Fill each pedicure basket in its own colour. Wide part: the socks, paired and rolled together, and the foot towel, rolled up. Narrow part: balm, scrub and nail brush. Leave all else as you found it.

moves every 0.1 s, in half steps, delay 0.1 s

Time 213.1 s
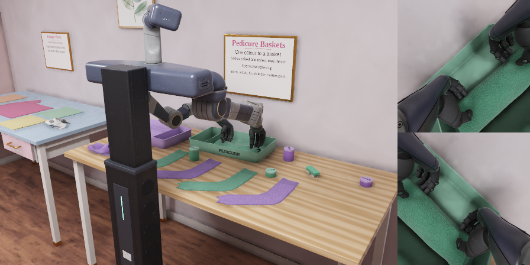C519 R568675705485597482539522589023t516530623i521567624m504570625r488567622l472569609e549603615 L534675728490597479432478430034t515478624i521429625m504429625r488428621l473426609e462622670

Rt499498501m500499500
Rt499498500r500498500 L497498497
Rt499498500
R497488497504500499500t500498500r500499500l500499500 L497490497502500499500
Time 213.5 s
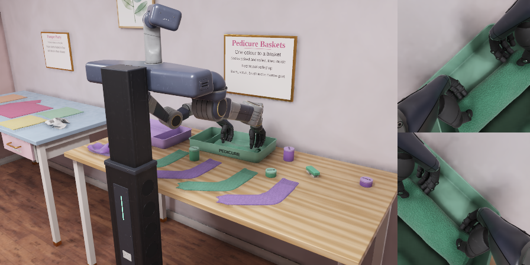C519 R568675705485597482539522589023t515529624i521567625m504569625r488564622l472566609e550603615 L534675728490597479432478430034t515478624i521429625m504429625r488428621l473426609e462622669

R497474497507500496500i500501501 L497474497507502496500
R495458491510500493500e542490468 L493458492510502493500
R489442487514500491500t500494501i500504501m500503501r500508500l500508500e552484454 L489444485514500491500
R486434477514500491500e551484450 L484434478514500491500
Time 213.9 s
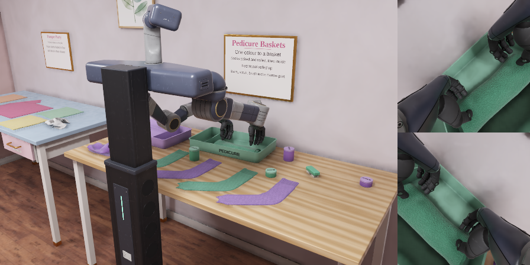C519 R567669705489599488540515590025t515528624i521568625m504569625r488563622l472565609e556602610 L534669727494599485431485429034t515478624i521429625m504429625r488428621l473426609e460626668

R480436471512500492500i500503500e544484453 L481434473512500492500
R478442471510500493500m500501500e535484457 L479442473510500493500
R481450474509500495500e527484466 L481452474508500493500
R485460480507500496500 L485460480507500496500
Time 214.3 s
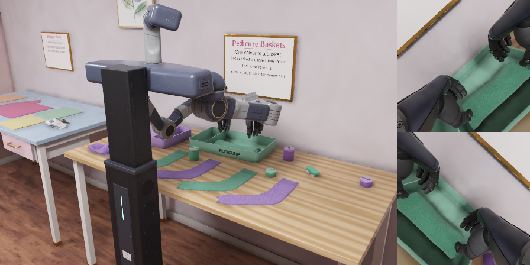C519 R564655700495600498541504591034t515522624i521571626m504572626r488571622l472573609e567599599 L530655722500600494431496428034t515478624i521429625m504429625r488428621l473426609e454633664

R489470485505500496500 L489470485505500496500
R493480490 L493482490
hold
hold
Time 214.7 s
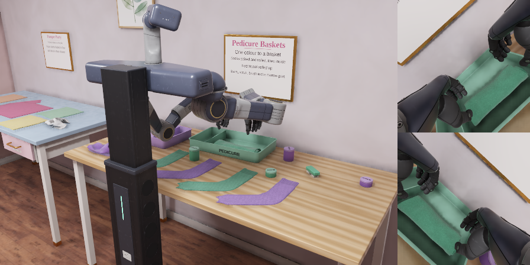C519 R562650697497600501541500591034t515522624i521571626m504572626r488571622l472573609e570596594 L529650720503600498431500428034t515478624i521429625m504429625r488428621l473426609e452636662

L500498500
hold
R497498499502500499500
R501498496t500497500i500504500m500503500r500504500l500504500 L498498494t500505500i500495500m500495500r500495500l500495500
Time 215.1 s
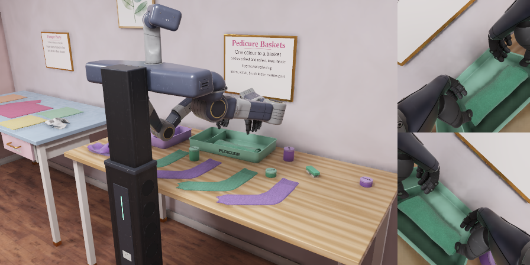C519 R562650697497600501541500591034t515522624i521571626m504572626r488571622l472573609e570596595 L529650720502600497431500428034t515478624i521429625m504429625r488428621l473426609e453635663

R512496486500504500500t500489500i500511500m500511500r500511500l500511500 L507498481502504499500t500513500i500487500m500487500r500487500l500487500
R527492473500508500500 L518498465503506501500t500520500i500480500m500481500r500481500l500483499
R545486458499512498500 L532498442501508502500m500484500r500484500
R560484445499516498500e521494455 L541496424501512502500t500510500
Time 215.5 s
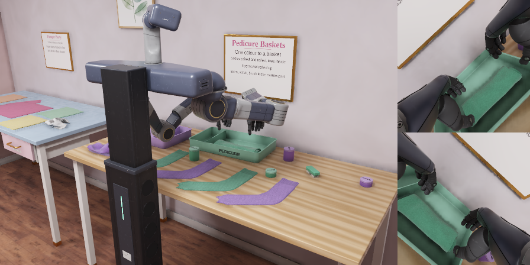C519 R566649693497600502544500590053t515513625i521581626m504581626r488581622l472583609e571597592 L531650715502600498428500430064t515492624i521413626m504414625r488413622l472411609e453636662

R565482440499520498500l500501500e522490451 L543496419503514501500l500497499
R565484440497520499500e518492452 L543498419503512501500
R563484442497518499500e516490453 L544498421500512500500l500498499
R563482442499518498500e515490453 L542496421500512500500
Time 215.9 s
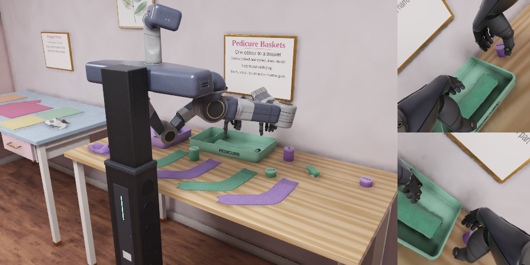C519 R581646681498600501557500582056t515511624i521582626m504583626r488582622l472585609e576595581 L542650698501600499422500437076t515499624i521408625m504408625r488408622l472407608e457637657

R563484442499518498500e511494457 L542498421503512501500
R563484442500518500500e509494457 L543500419503514501500
R565486441498520501500e508492458 L542504421500514500500
R565488441497522499500 L543508423500516500500
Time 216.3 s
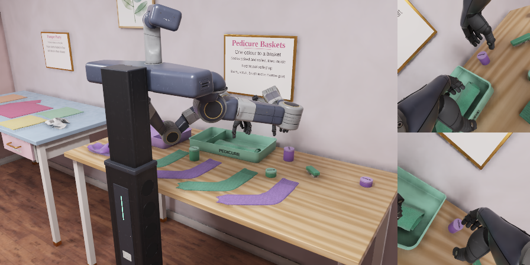C519 R596642668499600501568500574056t515511624i521582626m504583626r488582622l472585609e579593570 L552650680500600500416500445076t515499624i521408625m504408625r488408622l473409609e461636653

R563492442499524498500 L543514423500516500500
R563498442499524498500 L543518423500516500500
R565504441499526498500e501498470 L543520425499518498500
R565508441500528500500e500498475 L543522425499520498500
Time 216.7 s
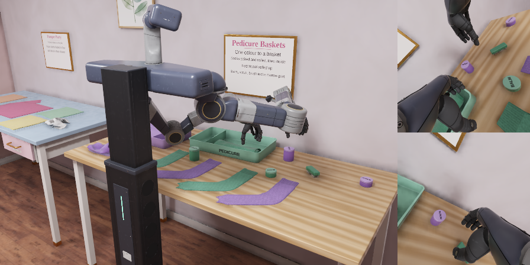C519 R611642656500600501580500560056t515511624i521582626m504583626r488582622l472585609e580593561 L562653664499600501410500456076t515499624i521408625m504408625r488408622l473409609e466635649

R563510442500528500500e499502477 L541522426500518500500
R563510442500528500500e499506484 L541522426500518500500
R563510442500528500500e499502484 L542524428499518498500
R561510443500528500500 L539530431499516498500
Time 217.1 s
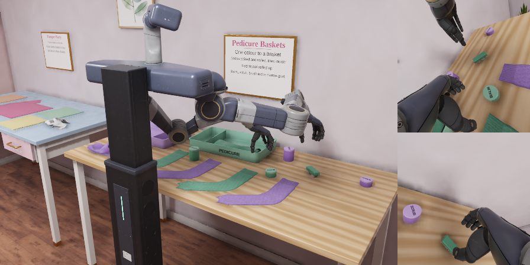C519 R624644645500600501590500544056t515511624i521582626m504583626r488582622l472585609e580593555 L571658650499600501405499468076t515499624i521408625m504408625r488408622l473409609e472632644

R555508449499524498500 L532534444499514498500
R545506458499520498500 L523536459499510498500
R534504468499516498500 L510534478
R522502478500512500500 L500530494
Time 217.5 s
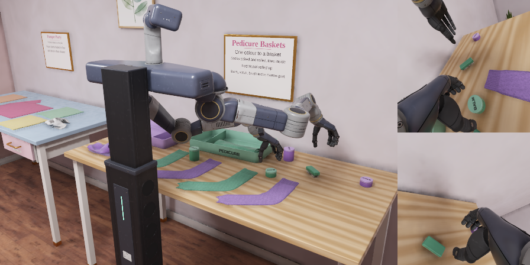C519 R638646633500600501597500526056t515511624i521582626m504583626r488582622l472585609e580594552 L579666637499600500402500478076t515499624i521408625m504408625r488408622l473409609e476629640

R511500488 L496518499
hold
hold
hold
L496498501
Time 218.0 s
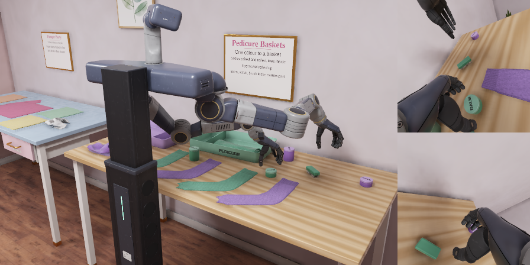C519 R640647631500600501598500522056t515511624i521582626m504583626r488582622l472585609e580595552 L579670636500600500402500478076t515499624i521408625m504408625r488408622l473409609e476630639

hold
R496498501 L497498503
R495498504 L497498503
hold
L496498501
hold
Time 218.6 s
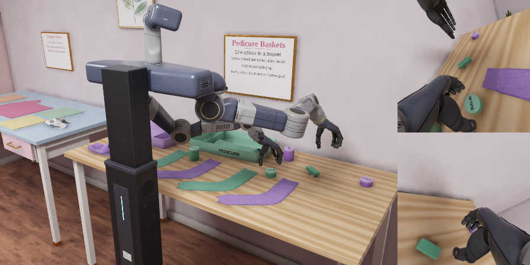C519 R640647631500600501598500522056t515511624i521582626m504583626r488582622l472585609e580595553 L579670637500600500402500478076t515499624i521408625m504408625r488408622l473409609e476630639

hold
L499514498t500498500i500501500r500504500l499500500
L503530495t500492500i500504500m500502500
L503536495t500497500m500503500r500503500
L501536496t500493500i500504500
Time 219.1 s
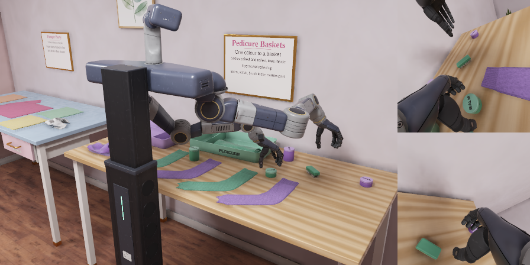C519 R640647631500600501598500522056t515511624i521582626m504583626r488582622l472585609e580595553 L579673637500600500402500478073t515497624i521409625m504408625r488410622l473411609e476630639

L499538498t500501500i500501500m500502500
L497534499
L496520499
hold
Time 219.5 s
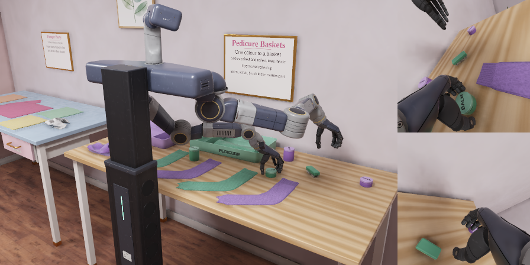C519 R640647631500600501598500522056t515511624i521582626m504583626r488582622l472585609e580595553 L580681636500600500402500478067t515493624i521412625m504411625r488411622l473411609e476631637

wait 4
L497498499
hold
hold
L497498499t500492500i500509500m500508500r500508500l500506500
Lt500488500i500512500m500512500r500512500l500510500
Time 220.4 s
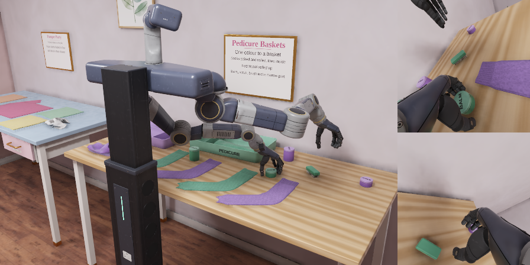C519 R640647631500600501598500522056t515511624i521582626m504583626r488582622l472585609e580595553 L580682636500600500402500478068t515494624i521412625m504411625r488411622l473411609e475631637

Lt500488500i500512500m500512500r500512500
Lt500490500i500505500r500506500l500508499
Lt500502500i500501500m500501500r500506500l500504500
Lt501494499i500503499m500501499l500503500
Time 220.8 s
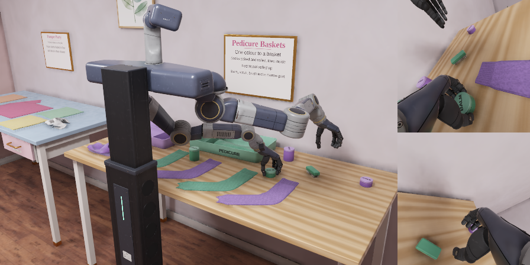C519 R640647631500600501598500522056t515511624i521582626m504583626r488582622l472585609e580595553 L580682636500600500402500478047t515485625i521423626m504422626r488424622l473423609e476631637

Lt501486498i500507499m500504499
Lt501479496i500510498m500505498
Lt501481497m500506499
Lt501481496i499512498m500509498r500503500l500503500
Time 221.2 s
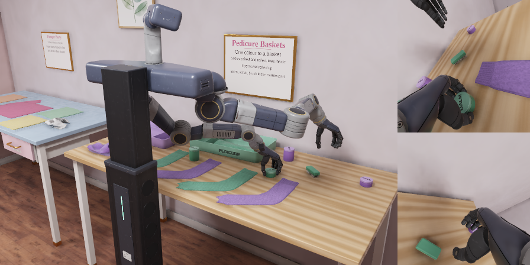C519 R640647631500600501598500522056t515511624i521582626m504583626r488582622l472585609e580595553 L580682636500600500402500478045t515482624i521424625m504422625r488427622l473425609e476631637

Li499513498
hold
Lt501481496r500503499
hold
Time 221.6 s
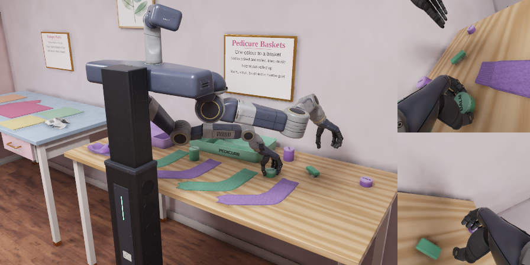C519 R640647631500600501598500522056t515511624i521582626m504583626r488582622l472585609e580595553 L580682636500600500402500478044t515483624i521425625m503423625r488429622l473428609e476631637

hold
hold
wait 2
R494500502t500503500i500499500m500499500r500497500l500496500 L495478504
R492504502t500510499i500495499m500497499 L494456508
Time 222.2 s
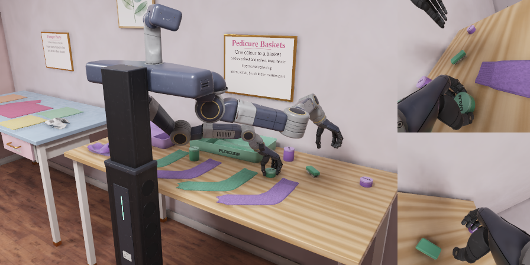C519 R640647631500600501598500522056t515511624i521582626m504583626r488582622l472585609e580595553 L580682636500600500402500478044t515483624i521425625m503423625r487430621l473428609e476631637

R489508506t500503500i500499500m500499500 L492432513
R487510506497502499500t501510499i500494500m500496500e501498510 L489418518e503488524
R486510509t500498500i500499500m500498500 L483418531498498501500
R486510509i500499500 L472430545498494501500
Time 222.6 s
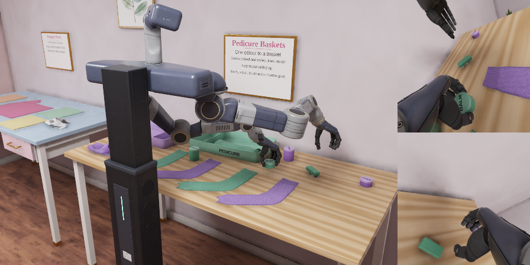C519 R639649632500600500598500522047t515517624i521579625m504581625r488579622l472581609e580595553 L579669639500600500402500478044t515483624i521425625m503423625r487430621l473428609e475630640

R486512509 L461454561500490500500
R487512506 L454478573500486500500
R487514506 L452490578500484500500
R487514506 L450490579501482502500
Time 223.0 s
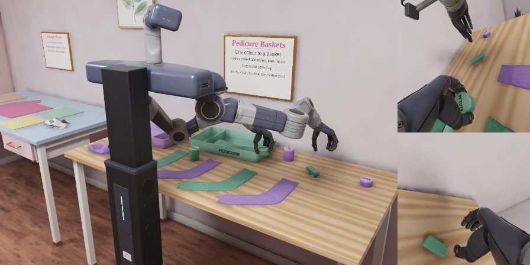C519 R636652634500600500598500521047t515516624i521578625m504579625r488579622l472581609e579596555 L571659651500600500404500471044t515483624i521425625m503423625r487430621l473428609e471632646

R487512506 L450492579501482502500t500480496i500511498m501507499r500501500
R489512506 L452492578500484500500
R489514506 L449492577500484500500
R489514506 L450490579500484500500
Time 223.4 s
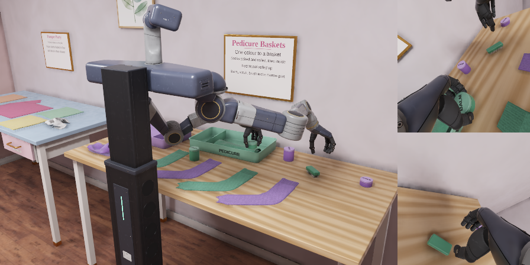C519 R634655636500600500598500521047t515516624i521578625m504579625r488579622l472581609e579598556 L561658668500600500409500459045t515483624i521425625m504423625r487430621l473428609e464636650

R487514506 L450492579500484500500
R489514506500502500500 L451492577501484502500
R489514506 L451492577501482502500
R491514505 L452492578500482500500
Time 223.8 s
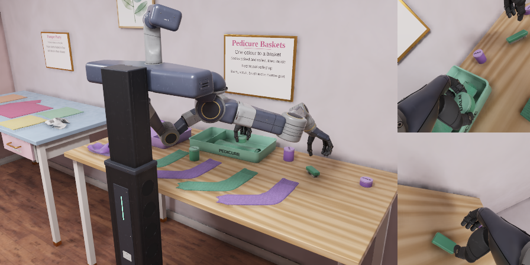C519 R632659637500600500598500521047t515516624i521578625m504579625r488579622l472581609e578600557 L550656686500600500415500448045t514483624i522425625m504422625r487430621l473428609e459637654

R491514505 L450492579500484500500
R489514506e499502511 L450492579500484500500
R489514506 L452494578502484499500
R491514505 L457496581502484499500
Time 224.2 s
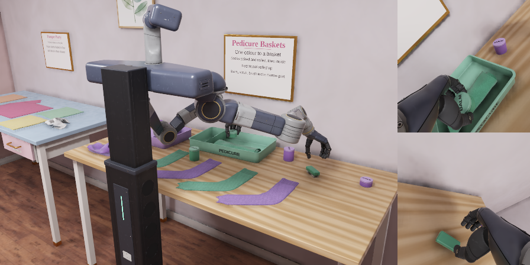C519 R631663638500600500598500520047t515516624i521578625m504579625r488579622l472581609e578602558 L540655703500600499422499437045t514483624i522425625m504422625r487430621l473428609e455637658

R490516503 L462500584502486499500
R490516503 L467502586502486499500
R491516505 L469506586504486499500
R491516505 L470506585503488497500
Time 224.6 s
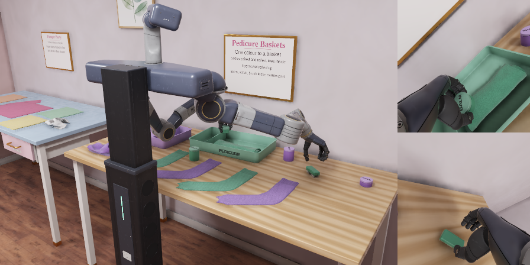C519 R629666639500600500598500521047t515516624i521578625m504579625r488579622l472581609e577603559 L532655721500600500430500429045t514483624i522425625m504422625r487430621l473428609e453635663

R492516502 L470506585503488497500
R492516502 L471506587503488497500
R494516502 L471506587504488499500
R496516501 L472508584504486499500
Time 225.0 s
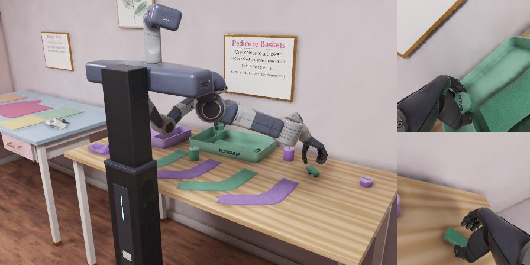C519 R628670640500600500598500521047t515516624i521578625m504579625r488579622l472581609e577606560 L526657740502600502436503423045t514483624i522425625m504422625r487430621l473428609e453630669

R496514499 L474514571503488497500
R496512499 L480522555503492497500
R497508499 L489526531
R497504499 L497526509502498499500
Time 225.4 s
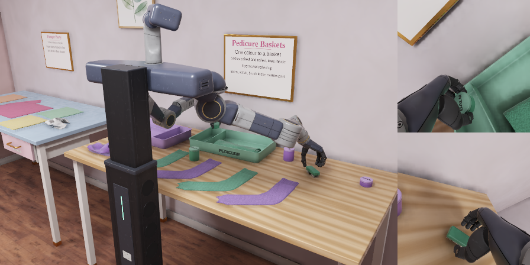C519 R628674641500600500598500520047t515516624i521578625m504579625r488579622l472581609e576607561 L521661757503600504443504418045t514483624i522425625m504422625r487430621l473428609e454623675

L497516499t502480496i499511498
R499500498
hold
hold
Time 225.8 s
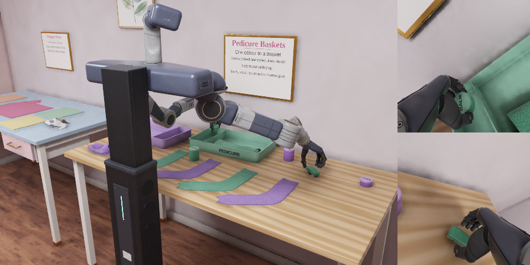C519 R628675641500600500598500521047t515516624i521578625m504579625r488579622l472581609e576608561 L521664758503600504444505418045t515483624i521425625m504423625r487430621l473428609e454623675

hold
hold
hold
L499500496
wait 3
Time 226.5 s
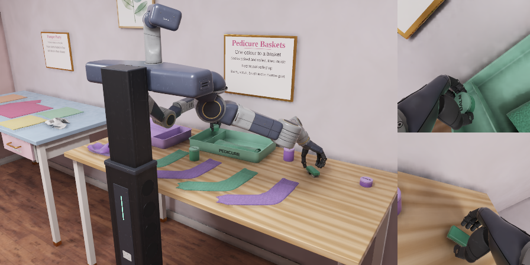C519 R628675641500600500598500521047t515516624i521578625m504579625r488579622l472581609e576608561 L521665758503600504444505418045t515483624i521425625m504423625r487430621l473428609e454623675

R497500499 L498502501
R497502499e502494508 L496510501
R496506499 L497518503
R497508499 L497524505
R497510499 L499526503
